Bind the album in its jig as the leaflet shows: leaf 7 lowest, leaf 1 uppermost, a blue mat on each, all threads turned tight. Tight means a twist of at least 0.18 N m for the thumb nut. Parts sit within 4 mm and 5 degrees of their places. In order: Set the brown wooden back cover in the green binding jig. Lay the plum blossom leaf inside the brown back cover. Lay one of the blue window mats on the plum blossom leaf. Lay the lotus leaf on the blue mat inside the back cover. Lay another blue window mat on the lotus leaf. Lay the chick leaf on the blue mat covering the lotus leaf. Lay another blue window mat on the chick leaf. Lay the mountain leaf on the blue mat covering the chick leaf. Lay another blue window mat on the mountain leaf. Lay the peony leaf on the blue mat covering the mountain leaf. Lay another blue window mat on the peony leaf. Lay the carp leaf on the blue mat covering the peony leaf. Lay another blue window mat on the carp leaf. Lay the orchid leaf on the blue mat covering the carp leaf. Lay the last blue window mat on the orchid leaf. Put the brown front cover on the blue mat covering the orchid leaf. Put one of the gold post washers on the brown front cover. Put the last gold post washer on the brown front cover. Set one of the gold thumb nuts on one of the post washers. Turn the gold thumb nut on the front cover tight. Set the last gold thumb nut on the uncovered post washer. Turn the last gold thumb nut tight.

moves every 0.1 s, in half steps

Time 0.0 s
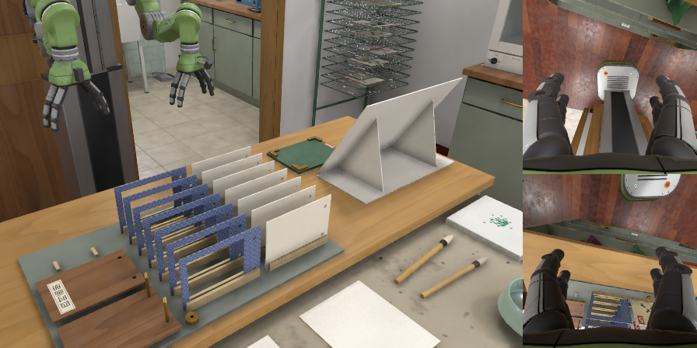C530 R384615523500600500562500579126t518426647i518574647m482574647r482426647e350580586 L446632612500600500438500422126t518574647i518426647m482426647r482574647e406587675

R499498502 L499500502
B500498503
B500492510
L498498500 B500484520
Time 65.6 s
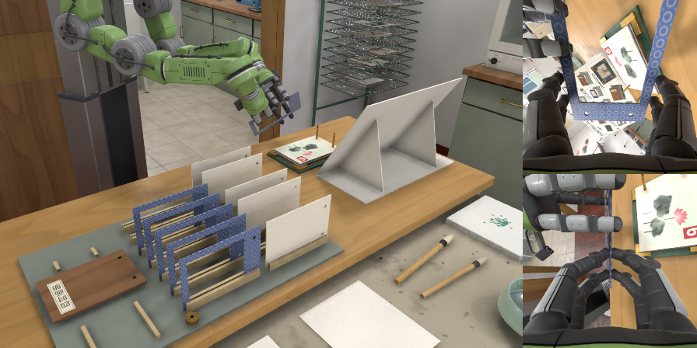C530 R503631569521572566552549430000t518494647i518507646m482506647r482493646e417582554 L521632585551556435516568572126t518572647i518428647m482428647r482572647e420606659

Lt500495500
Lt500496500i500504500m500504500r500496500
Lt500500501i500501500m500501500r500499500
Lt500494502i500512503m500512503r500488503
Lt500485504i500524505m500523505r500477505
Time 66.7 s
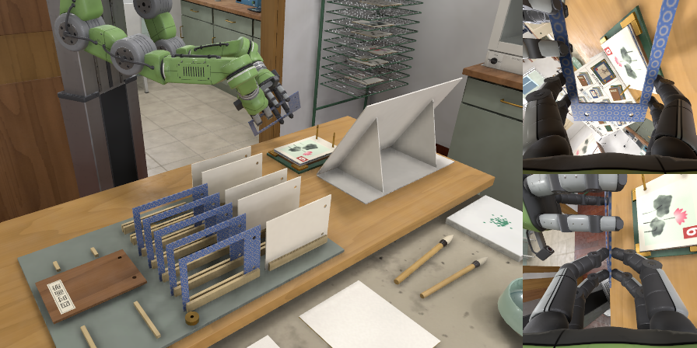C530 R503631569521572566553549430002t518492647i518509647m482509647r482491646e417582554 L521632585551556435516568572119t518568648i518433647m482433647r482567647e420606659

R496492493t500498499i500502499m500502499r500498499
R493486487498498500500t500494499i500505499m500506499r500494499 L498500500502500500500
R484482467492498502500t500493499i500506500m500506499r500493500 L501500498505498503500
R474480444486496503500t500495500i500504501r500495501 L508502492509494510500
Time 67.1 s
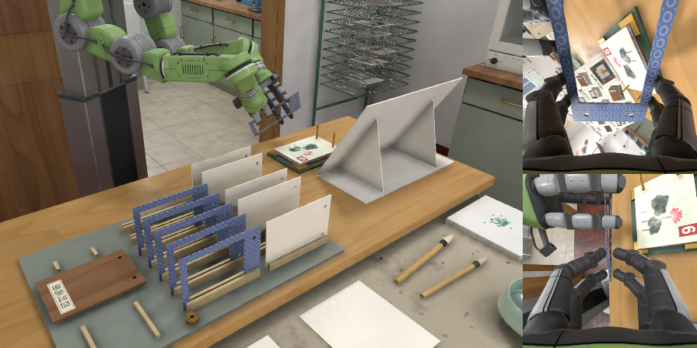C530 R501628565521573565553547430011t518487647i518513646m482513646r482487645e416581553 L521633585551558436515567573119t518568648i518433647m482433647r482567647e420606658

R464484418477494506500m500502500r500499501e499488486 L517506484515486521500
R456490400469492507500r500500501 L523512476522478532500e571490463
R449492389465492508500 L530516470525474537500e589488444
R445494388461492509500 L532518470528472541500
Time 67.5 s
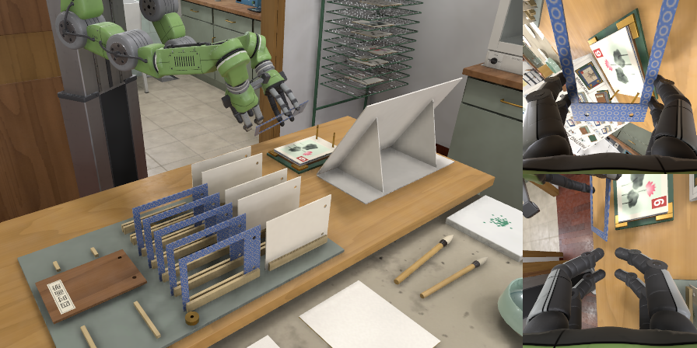C530 R493626546515585550555535424015t518485647i518515647m482515646r482485647e415578550 L526636581545575452492557582119t518568648i518433647m482433647r482567647e434604651

R443494388459492510500 L534516471531472542500
R441496389459492510500 L534516471531472542500
R439496389459492510500 L534516471531472542500
R439498391459492508500 L534516471531472542500
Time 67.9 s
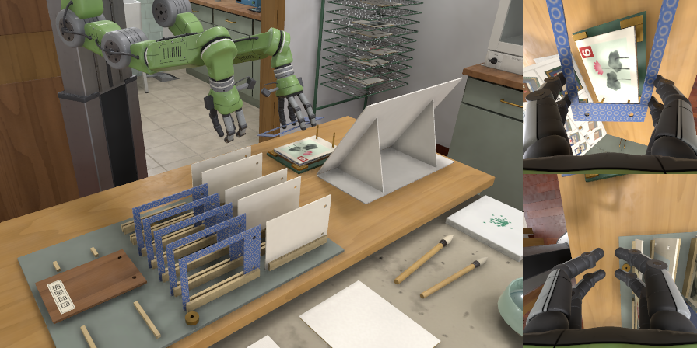C530 R481626521508597525557516420015t518485647i518515647m482515646r482485647e413577548 L533640575526594478461531586119t518568648i518433647m482433647r482567647e455595634

R443500396461494507500 L533518474528474541500
R447504406465494506500 L529516477525476535500
R459504430473494506500 L521510485519482526500
R473502457481496505500 L512502491512488516500
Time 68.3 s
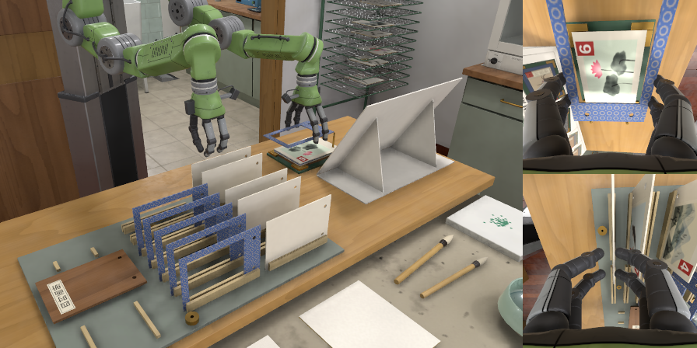C530 R471627501503600502560500420015t518485647i518515647m482515646r482485647e410581547 L539644571503600498442503581119t518568648i518433647m482433647r482567647e475579619

R485498481e501520498 Le521476483
R493498497 L499498502
R497498503498500500500 L497500505498500500500
hold
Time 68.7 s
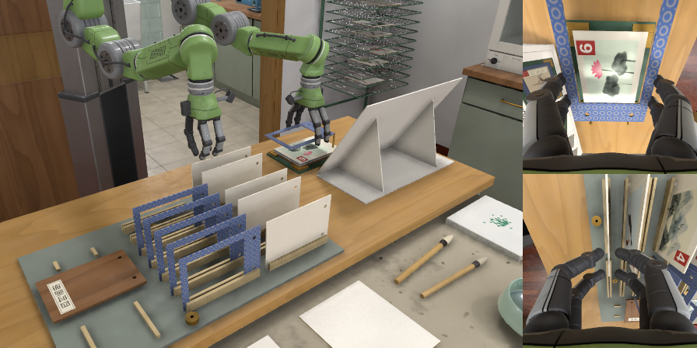C530 R469626498502600497561497421015t518485647i518515647m482515646r482485647e409583547 L539645571500600500440500580119t518568648i518433647m482433647r482567647e478576617

hold
hold
hold
R499498504
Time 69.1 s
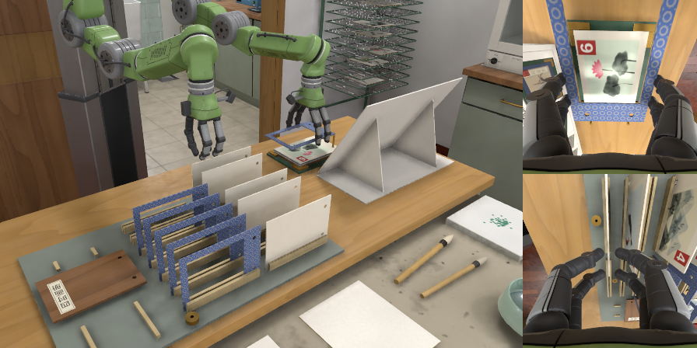C530 R469627498502600497561497421015t518485647i518515647m482515646r482485647e409583547 L540645570500600500440500580119t518568648i518433647m482433647r482567647e478576617

R499498504 Lt500482503r500471504
hold
hold
hold
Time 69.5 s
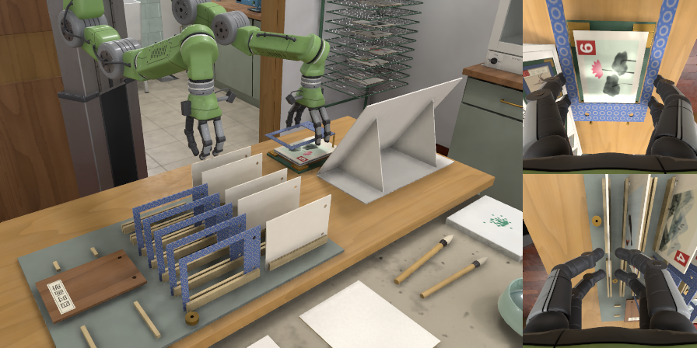C530 R469627498502600497561497421015t518485647i518515647m482515646r482485647e410583547 L540645570500600500440500580119t518568648i518433647m482433647r482567647e478576617

R499506502 L508498508
R499514502 L519498518500500502500
R499524504 L531498528
R499528504t500503500i500496500m500498500r500503500 L535502533499500502500
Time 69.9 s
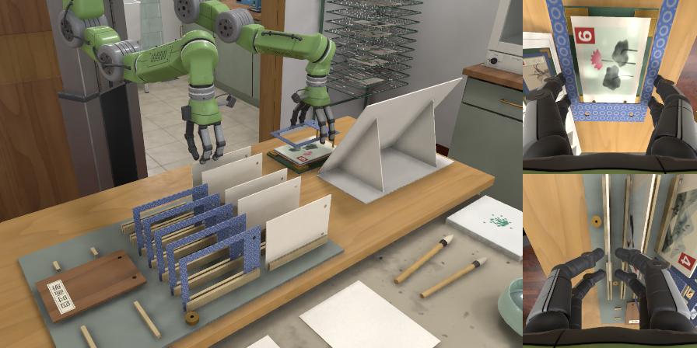C530 R469631499502600497561497421015t518485647i518515647m482515646r482485647e409585548 L545645574499600500440499580119t518568648i518433647m482433647r482567647e481574618

R499524502t500505500i500494500m500496500r500505500 L526508525
R499516502t500505500i500494500m500496500r500505500 L511516514
Rt500505500i500494499m500495500r500506500 L501526506
Rt500505500i500494499m500495500r500506500 L499538502
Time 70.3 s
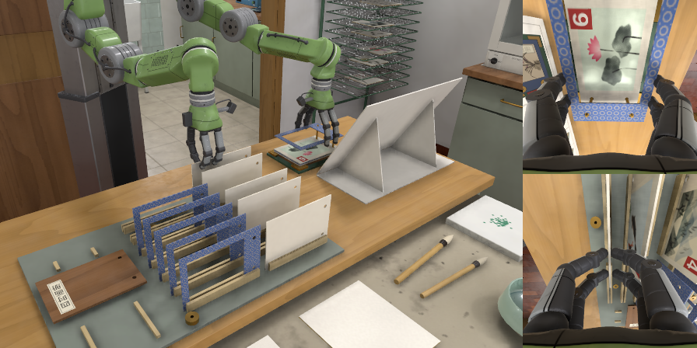C530 R469634499502600497561497421002t518491647i518509647m482510646r482491647e409587548 L547649577498600500440499580119t518568648i518433647m482433647r482567647e484574618

Rt500505500i500495500m500495500r500506500 L498546500
Rt500500499i500499499m500495500r500501499 L496546501
Rt500504497i500493496m500494497r500507496 L497534503
Rt500511494i500483491m500485492r500516491 L499520502t500487503i500522504m500522504r500478504
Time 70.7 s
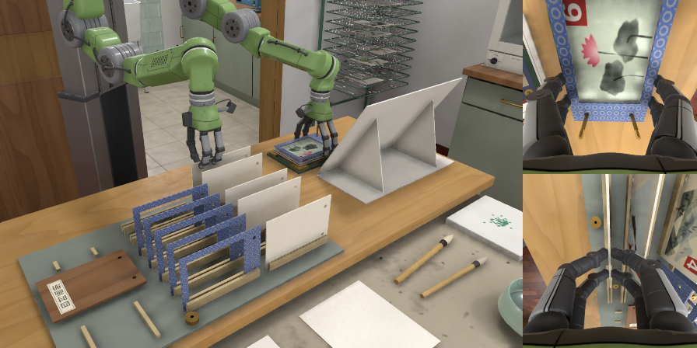C530 R469634499502600497561497421000t518492646i518507646m482507647r482492647e409587548 L547658576498600500440499580119t518568648i518433647m482433647r482568647e485574617

Rt500517491i500477487m500479487r500525486 L499508502t500496501i500507502m500507502r500492502
Rt500517491i500476487m500478487r500525486 Lt500501500i500499500m500499500r500500501
Rt500517492 Li500499500m500499500r500500501
Rt500516492r500524487 Lt500501500i500499500m500499500r500501500
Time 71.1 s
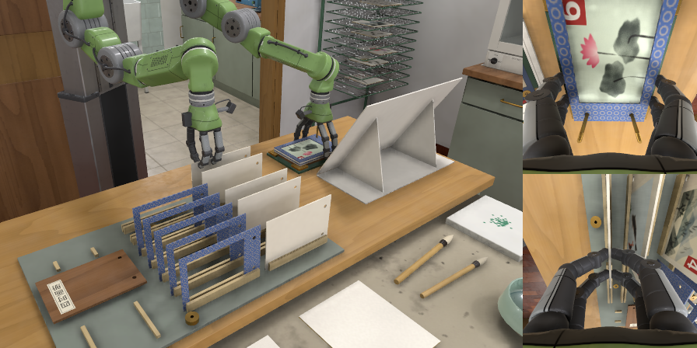C530 R469634499502600497561497421000t518494646i518507646m482507646r482493646e409587548 L547659576498600500440499580124t518570647i518430647m482430647r482570647e486574617

Lt500502501i500498501m500498501r500501501
R497498503 Lt500502501i500498501m500498501r500502501
Lt500502500r500501500
Li500499500m500499500r500501500
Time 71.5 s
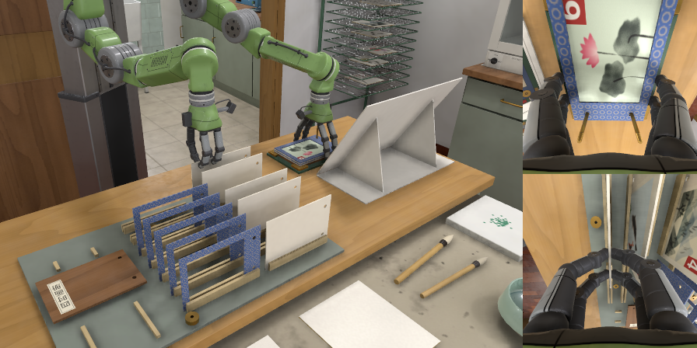C530 R469634499502600497561497421000t518494646i518507646m482507646r482494646e409587548 L547659576498600500440499580126t518573648i518428648m482428648r482572648e486574617

Lt500501499i500499499m500499499r500501499
hold
R500494502 L497492503i500499499m500499499
R499488502 L495482503500500498500
R500478508502500500500 L483470508493506489500i500499500m500499500r500501500e455552527
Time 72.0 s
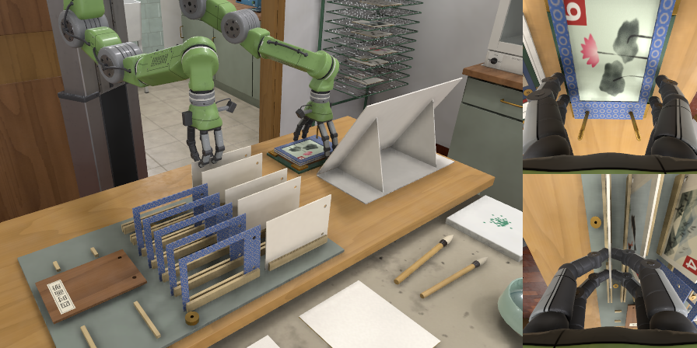C530 R469633499502600497561497421000t518494646i518507646m482507646r482494646e409586548 L547657576499600500440500580126t518574647i518427647m482427647r482573647e485575618

R503470514504500499500 L473460515487512480500e425582549
R512468532510502498500 L458456524481518472500
R520474551516504496500 L453452528478522466500
R532484566522504497500e518484498 L446454531474524461500
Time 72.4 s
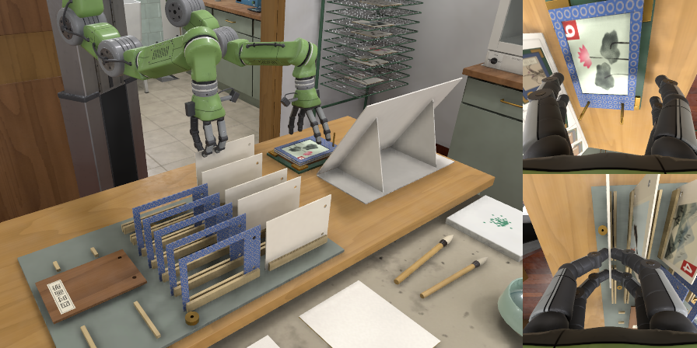C530 R472627505503600504560501420000t518494646i518507646m482507646r482494646e410581548 L541649580517598487451520585126t518574647i518426647m482426647r482574647e465593630

R547492585530504495500 L442450532469528456500
R555502600535506494500 L438450533466530453500
R556506606537508493500 L438446535466530451500
R556508608537508493500 L438448535467530448500
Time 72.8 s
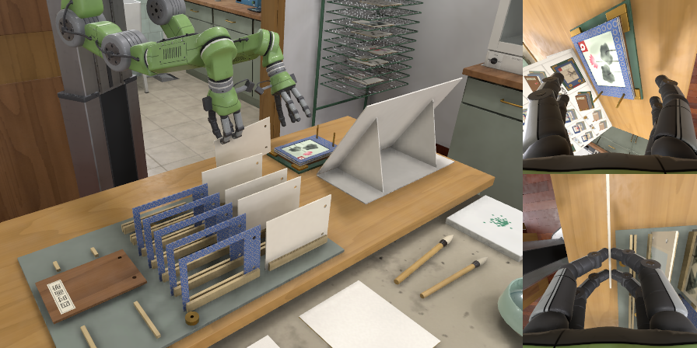C530 R482627525507596526557518420000t518494646i518507646m482507646r482494646e413578549 L529638585541582460481551584126t518574647i518426647m482426647r482574647e438604649

R555508608537506491500 L440448533468530450500
R553510611537508491500 L447454529471526456500
R551510611537508489500e509520512 L462466523480518468500e442500526
R548510608535508490500 L478480513487512480500e454498515
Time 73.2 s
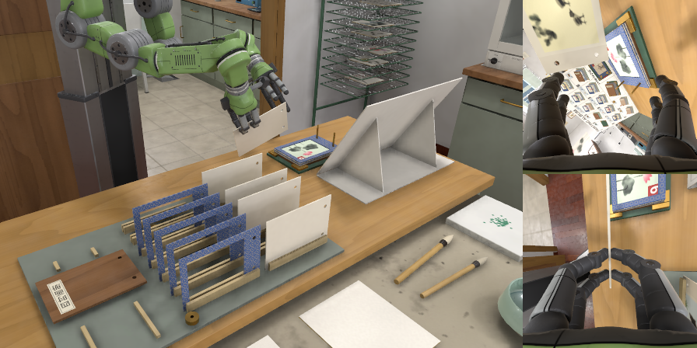C530 R494629548513586549554535424000t518494646i518507646m482507646r482494646e416579551 L519628590553558438513567573126t518574647i518426647m482426647r482574647e417606660

R545510602533508490500 L491490506493506489500
R540508589529508491500
R528506565521506493500 L498500500
R515502538513504495500 L496500501
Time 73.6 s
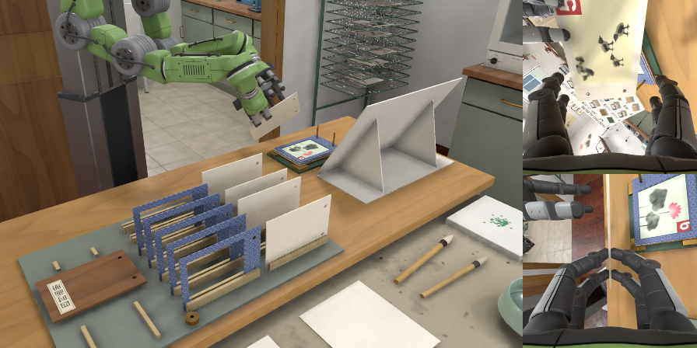C530 R502631567520574564553547429000t518494646i518507646m482507646r482494646e417583554 L518627591554554435518568571126t518574647i518426647m482426647r482574647e414606660

R504500516
R499500504
hold
hold
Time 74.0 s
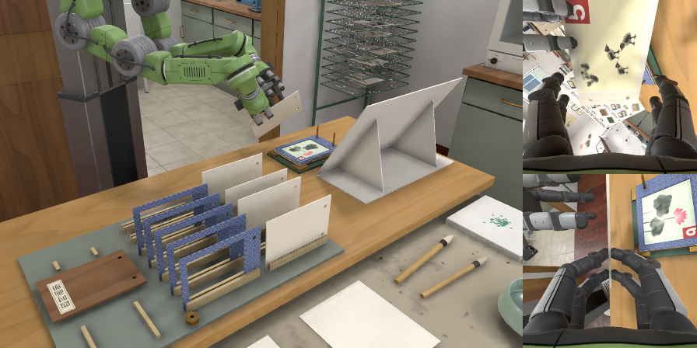C530 R503631569521572566552548430000t518494646i518507646m482507646r482494646e417583554 L518627591554554435518568571126t518574647i518426647m482426647r482574647e414606661

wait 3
R498498499
hold
hold
R498498500
hold
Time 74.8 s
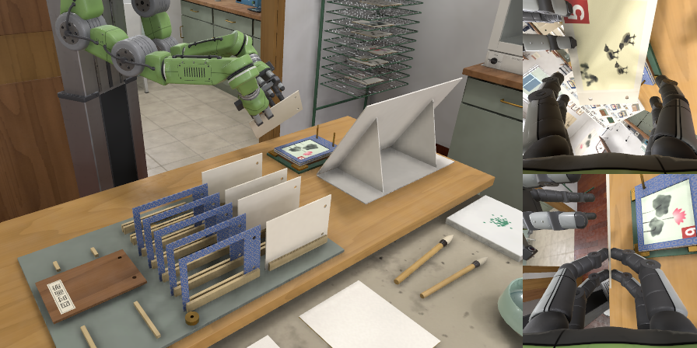C530 R503631569521572566552548430000t518494646i518507646m482507646r482494646e417583554 L518627591554554435518568571126t518574647i518426647m482426647r482574647e414606661

L504508489496502501500
L513518476492504500500
L518524471490504500500
L516522472492504500500
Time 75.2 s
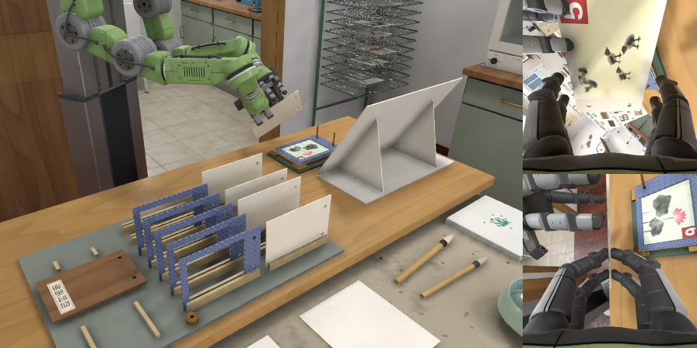C530 R503631569521572566552548430000t518494646i518507646m482507646r482494646e417583554 L520630587552551431519571567126t518574647i518426647m482426647r482574647e417607659

L509516479
L504508491498502499500t500499500i500502500m500502500r500498500
L500502498498500499500t500495500i500505500m500505500r500495500
L498500500
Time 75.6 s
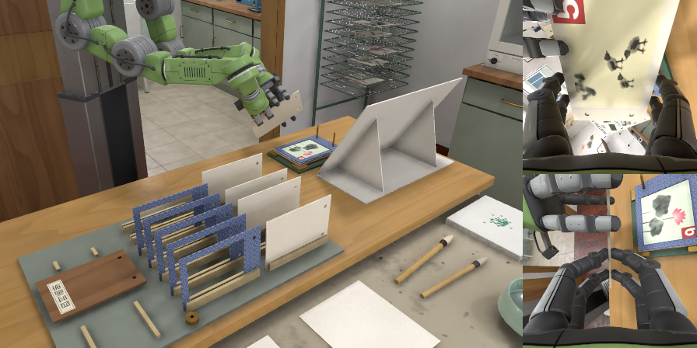C530 R503631569521572566552548430000t518494646i518507646m482507646r482494646e417583554 L522632584552549429520573565126t518572647i518429647m482429647r482571647e419608659

Lt500496500i500504500m500504500r500496500
Lt500500501i500502501m500502501r500498501
Lt500493503i500513504m500513504r500487504
Lt500484504i500525505m500525505r500476505
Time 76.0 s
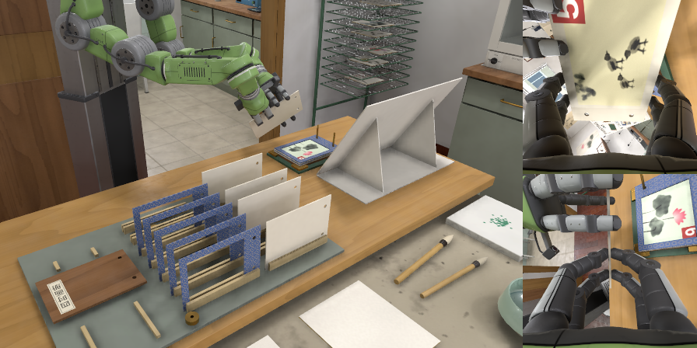C530 R503631569521572566552548430000t518494646i518507646m482507646r482494646e417583554 L522632584552548430520573565122t518570648i518431647m482431647r482569647e419608659

Lt500480503i500530504m500530504r500470504
Rt500514493i500479489m500481490r500520490
Rt500506497i500491496m500492496r500509496
Rt500499500i500501500m500501500r500499500
R498496499t500499500
Rt500498500i500501500m500501500r500499500
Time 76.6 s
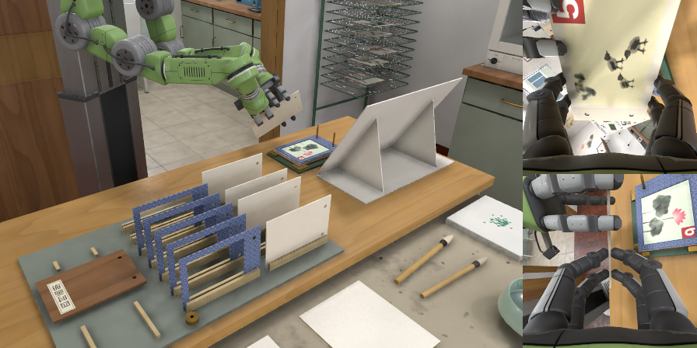C530 R503630568521572566553548430002t518492646i518509647m482509646r482491647e417583554 L522632584552548429520573565119t518568647i518433648m482433648r482568648e419608659

R495492495t500498500i500501500m500502500r500498500
R493488489t500496500i500504500m500504500r500495500
R485484471498500500500t500495500i500505500m500505500r500494500 L501500498503498505500
R475482448492498502500 L505502495509494510500
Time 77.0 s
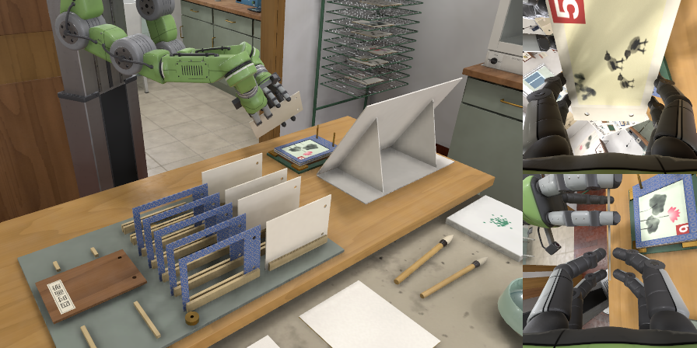C530 R501628564521573565552548429010t518487646i518513647m482513646r482487647e416582553 L523633584551551431518573566119t518568647i518433648m482433648r482568648e419608658

R463484422486496501500 L513506487515488521500
R452492402480496503500t500499500 L522512478524480531500
R445496392476496504500i500501500m500501500 L529514475530476540500
R442498386474496504500e489496480 L531514474533472544500
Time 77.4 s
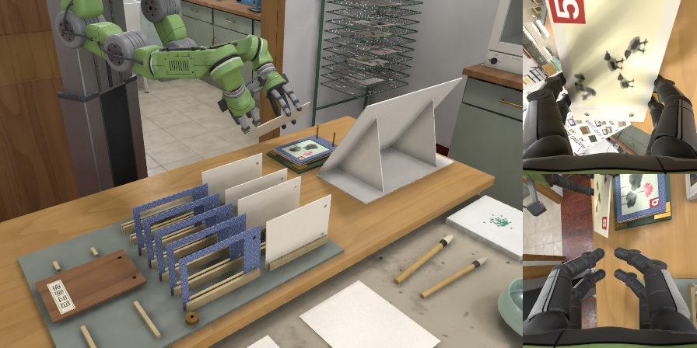C530 R491626543519582554554538425013t518485646i518515647m482514646r482485647e414579550 L527636580545573449492561579119t518568647i518433648m482433648r482568648e432606653

R442498386474496504500 L533514474533472546500
R442498386474496504500 L532516472533472546500
R440498387474496504500 L533516474535472545500
R441498389474496504500 L531516474535472543500
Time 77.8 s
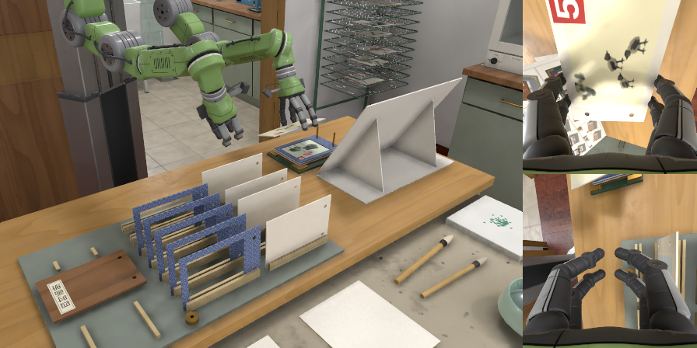C530 R480627519516590540555525420014t518485646i518515647m482515646r482485647e412578545 L534641575526594477459532585119t518568647i518433648m482433648r482568648e454597636

R441498389472496505500 L531516476532472542500e607428413
R443498388472496505500e499502486 L530516479530474540500e606420417
R441498389472496505500 L523510482522480532500
R441496389474496504500 L514504489515488521500
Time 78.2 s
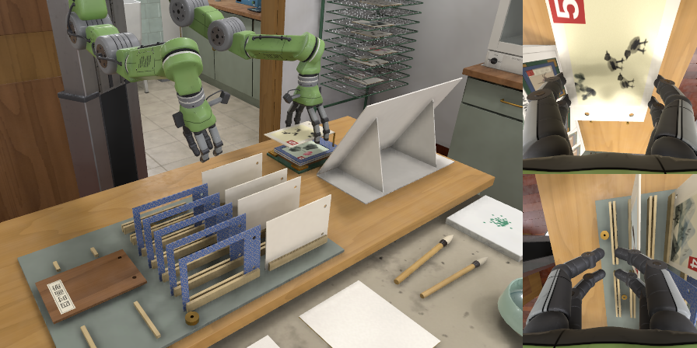C530 R468627495513596523557512418014t518485646i518515647m482515646r482485647e410578540 L539645571502600498441503580119t518568647i518433648m482433648r482568648e474581620

R441496389474496504500 L503502497507494511500
R441496389472496505500
R441496389472496503500
R441498389472496503500 L499496504
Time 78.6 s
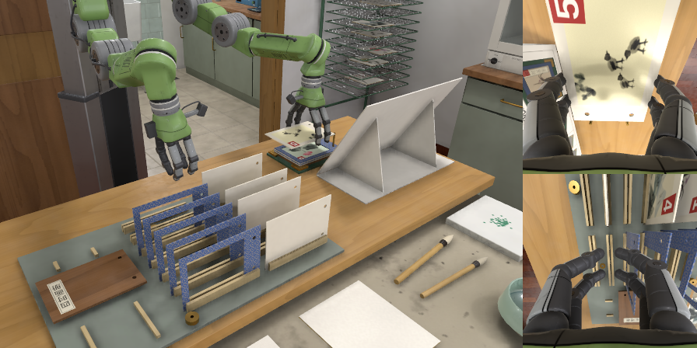C530 R456627471511599506559499419014t518485646i518515647m482515646r482485647e409580532 L540645570499600500439500579119t518568647i518433648m482433648r482568648e478577617

R444500392474498504500
R449500399474498504500
R461500421480498503500
R473500449486498501500
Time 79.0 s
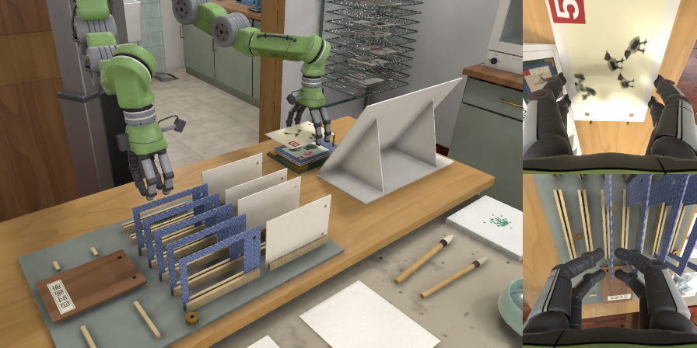C530 R446627451509599493560489421014t518485646i518515647m482515646r482485647e408582525 L540645570500600500439500579119t518568647i518433648m482433648r482568648e478577617

R486498477490498500500
Re504524493
R499498502498500500500
hold
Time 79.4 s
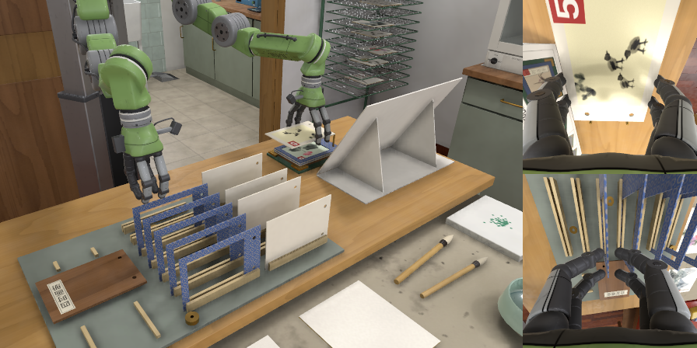C530 R445627449509599490561487422014t518485646i518515647m482515646r482485647e408584524 L540644571500600500439500579119t518568647i518433648m482433648r482568648e478578617

R499498502
hold
R499504502 L506498507
R497512505498500500500 L516498517
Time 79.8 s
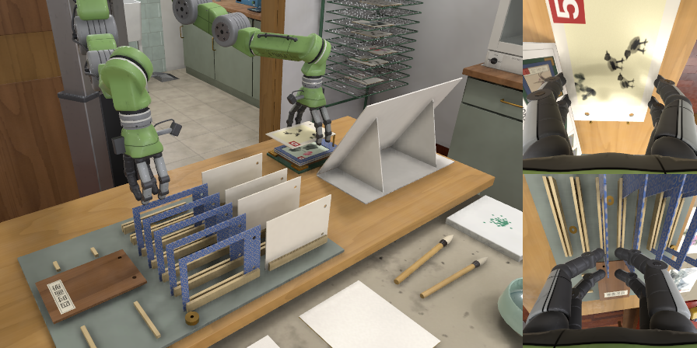C530 R445628449508599490560487422014t518485646i518515647m482515646r482485647e408584524 L541645571500600500439500579119t518568647i518433648m482433648r482568648e478577617

R497520505 L527500527
R499524504t500501500i500498500m500499500r500502500 L535502533502500500500
R499522504500502500500t500504500i500495500m500496500r500505500 L529508526
R499514502t500504500i500495500r500505500 L516512515
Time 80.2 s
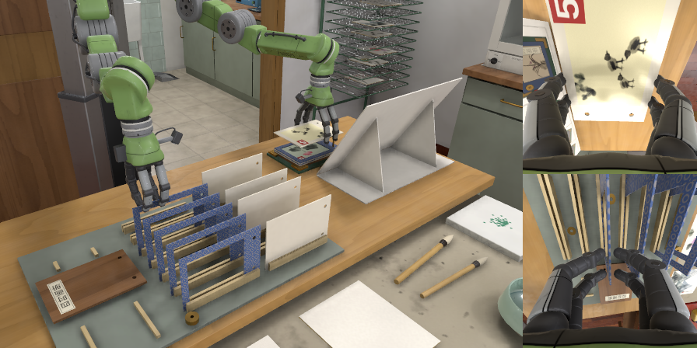C530 R445633449508599489560486421009t518488646i518512647m482513646r482488647e408586525 L547646576500600501439499579119t518568647i518433648m482433648r482568648e483575618

Rt500504500i500494500m500496500r500505500 L504524507
Rt500504500i500494500m500496500r500506500 L499532504
Rt500504501i500494500m500496501r500505500e502510500 L497542503
Rt500504500i500499499m500496500r500502499 L497546503
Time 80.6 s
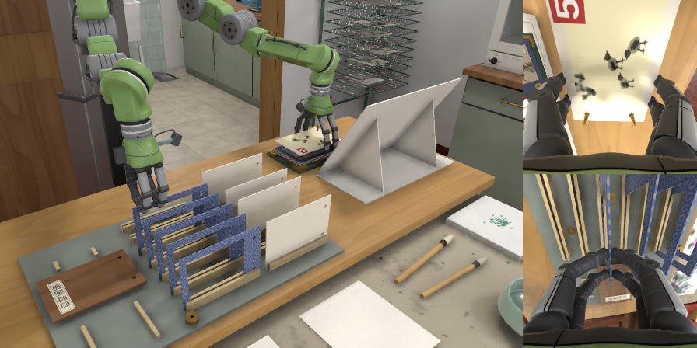C530 R445633449508599489560486421000t518492647i518508648m482509647r482492647e408587525 L547654576500600501439499579119t518568647i518433648m482433648r482568648e484576618

R501496504t500499500i500499499r500500499 L499536502
R500492502t500506497i500488495m500491496r500510496 L499522502t500484503i500524504m500524504r500476504
R499480502t500512494i500479490m500483491r500520491 L497510503t500493502i500510503m500510503r500490503
R495468505t500518490i500474485m500477486r500527485 Lt500499500i500499500m500499500r500499500
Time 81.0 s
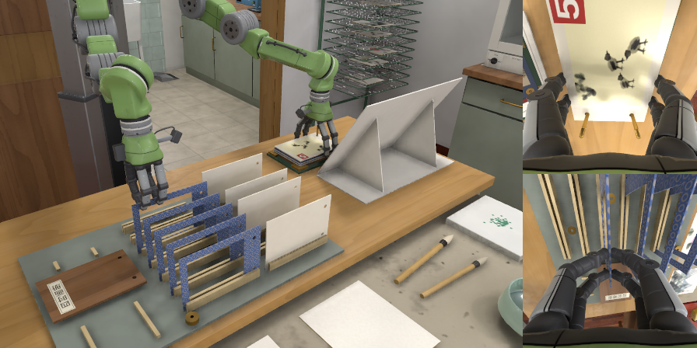C530 R445631449508599489560486421000t518493646i518507647m482507646r482493647e408586525 L547657576500600501439499579121t518569647i518432648m482432648r482569647e485575617

R488466517500498502500t500517491m500477487r500526486 L497506505t500501500i500499500m500499500r500500501
R476468530503496503500r500525486 Lt500501500i500499500m500499500r500501500
R468476549507494504500i500475486e487502524 L499494504t500502501i500499501m500499501r500501501
R466482564509494504500 L495484503498502499500t500502501i500499501m500499501
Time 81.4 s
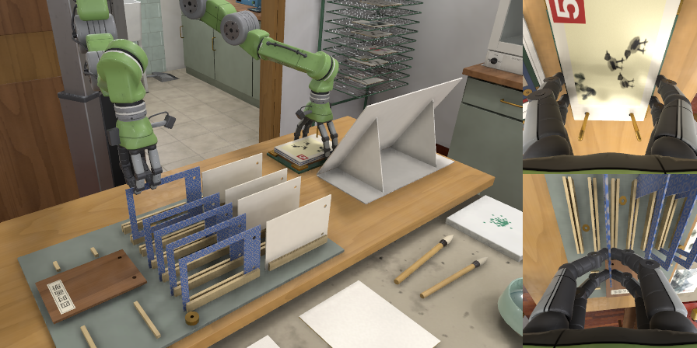C530 R440626456506599492563490423000t518493646i518506647m482507646r482494646e406585528 L548658576500600501439499580126t518572647i518429648m482429648r482571647e485576617

R478486573509496502500 L485470508493506489500
R496488577510498500500 L473458515487512480500t500501500r500501500e427576548
R516488576510498500500 L458452524481518472500t500501499i500499499m500499499r500502499e401596567
R530490575510500498500 L452452530475522465500i500498499m500498499e389590576
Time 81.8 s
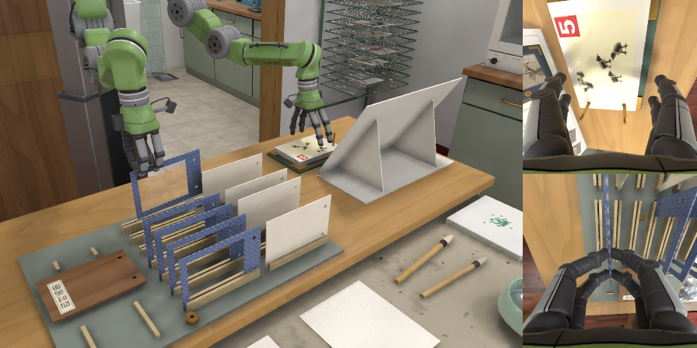C530 R441623471506600498564494423000t518493646i518506647m482507646r482494646e403585537 L542649579515598489449517584126t519573647i518429648m482429648r482572647e471589626

R545494576511502495500e500492518 L444456532472526459500e380576584
R558496581513504495500 L440452533469530456500i500498499m500498499
R570498586515506494500 L436450534468532452500r500501500
R577502591519506495500 L437446536466532451500
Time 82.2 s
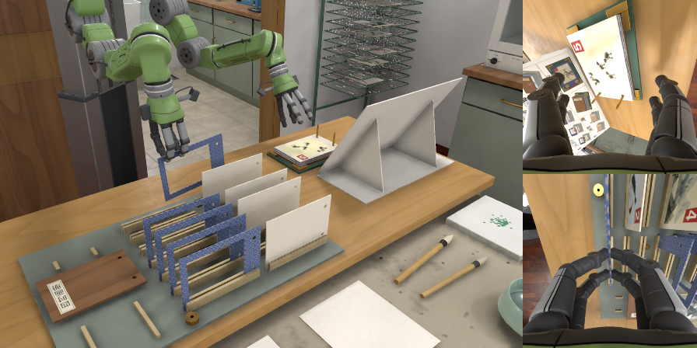C530 R453623488510599507561499421000t518493646i518506647m482507646r482494646e403583544 L530639584540584463478548585126t518574647i518427647m482426647r482574647e445603644

R578506595524504496500 L438448535466532451500
R579510598526504498500 L440450535468530452500
R578510603528504497500 L450456530471526457500
R576510605528506497500 L464468521479518470500
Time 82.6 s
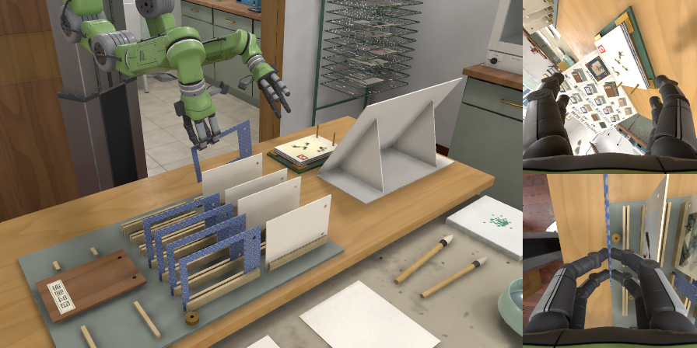C530 R470625510511596524559514420000t518493646i518506647m482507646r482494646e407578546 L519628590553559439512566574126t518574647i518426647m482426646r482574647e419607659

R574510606528506497500e524496507 L480480513487510480500
R572512606528504497500e524504507 L491492506
R571512607528504497500e525506509
R569510609528506495500e523504511
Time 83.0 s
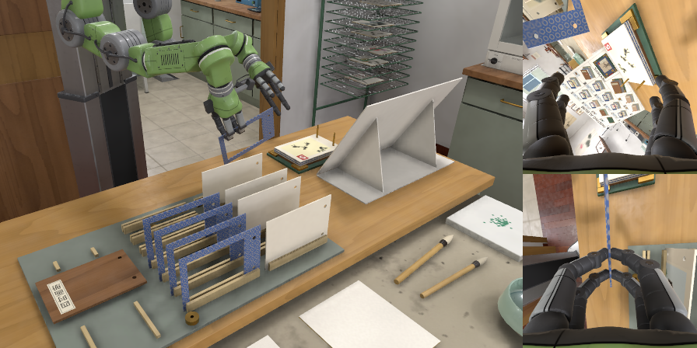C530 R485627532512590542556529422000t518493646i518506647m482507646r482494646e412578548 L518627591554554435518568571126t519574647i518426647m482426646r482574647e414607660

R564510612528506495500e519508512
R560510613530506495500e518516514 Le500500500
R555512612529508493500
R552512607527508492500
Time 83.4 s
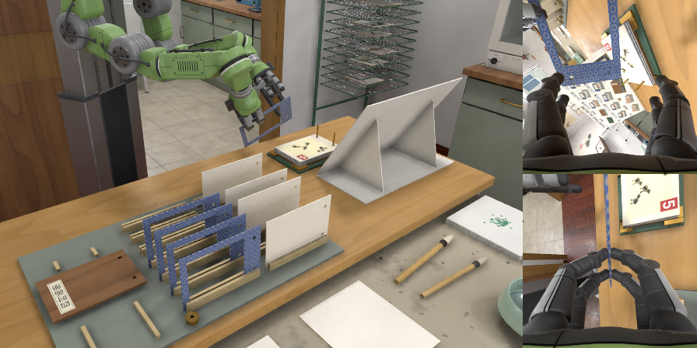C530 R497630556517580558553542427000t518493646i518506647m482507646r482494646e416581551 L518627591554554435518568571126t519574647i518426647m482426646r482574647e414607660

R543510593525508492500
R530506565519506493500
R517504537511504495500
hold
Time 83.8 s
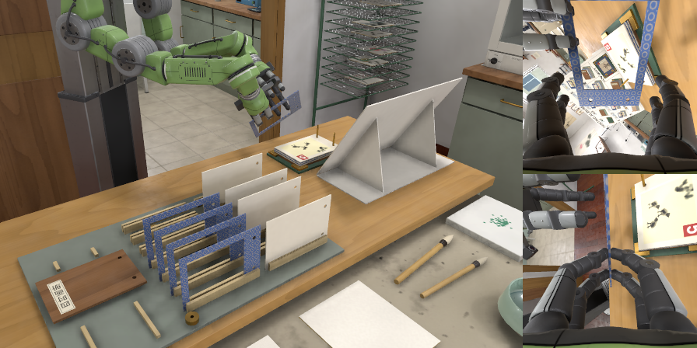C530 R503631569521572566552549430000t518493646i518506647m482507646r482494646e417583554 L518627591554554435518568571126t519574647i518426647m482426646r482574647e414607660

R500498502
R498498500
hold
L501502496498500500500
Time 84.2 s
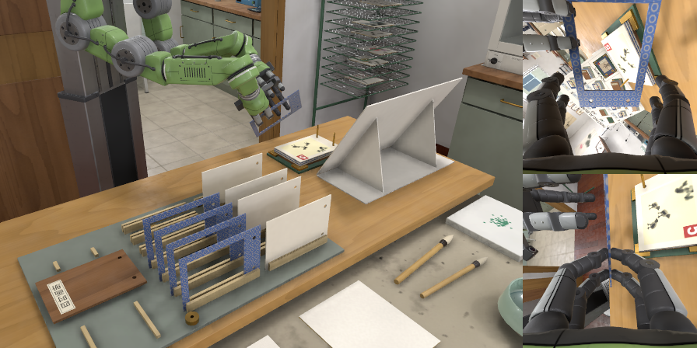C530 R503631569521572566552549430000t518493646i518506647m482507646r482494646e417583554 L518627591554553435518568571126t519574647i518426647m482426646r482574647e414607660

L508512484
L513520476496500501500
L515522476
L512518481
